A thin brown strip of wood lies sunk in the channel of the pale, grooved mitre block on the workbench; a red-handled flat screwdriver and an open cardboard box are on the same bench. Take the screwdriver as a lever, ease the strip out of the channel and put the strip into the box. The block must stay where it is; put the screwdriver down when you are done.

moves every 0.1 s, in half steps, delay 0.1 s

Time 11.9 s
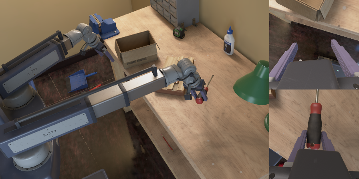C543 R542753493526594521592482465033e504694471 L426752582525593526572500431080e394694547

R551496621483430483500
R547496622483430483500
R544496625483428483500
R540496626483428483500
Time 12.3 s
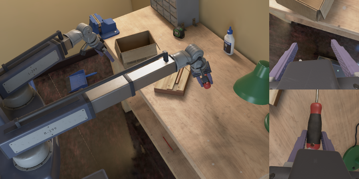C543 R550753513526594522596472506033e512694487 L426752582525593526572500431080e394694547

R535496631483430483500
R530496631483430483500
R524496623484436485500
R519496607488444486500
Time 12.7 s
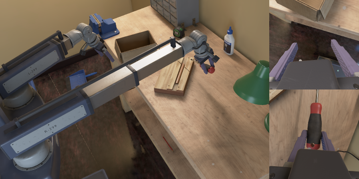C543 R558753540526594523575466556033e522694514 L426752582525593526572500431080e394694547

R515496583491458489500
R508496558494470492500
R504496531496482496500
hold
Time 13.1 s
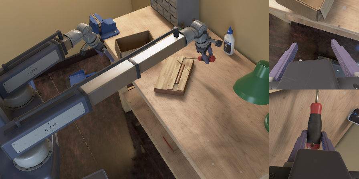C543 R560753554526594524557465574033e524694524 L426752582525593526572500431080e394694547

hold
hold
hold
R497496500496500496500
R494496506491500492500
